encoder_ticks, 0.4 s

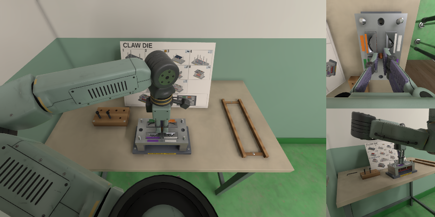R joints -74 106 74 138 68 88 24, 529 5 103, 0 0 -100, -100 1 0, 12. Torso joints 619. Base. Head 0 49. Camera 234 0 545, 66 0 -76, 0 -100 0
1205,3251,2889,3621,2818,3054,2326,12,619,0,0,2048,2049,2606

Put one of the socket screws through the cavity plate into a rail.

1205,3251,2891,3621,2820,3053,2326,22,619,0,0,2048,2049,2606
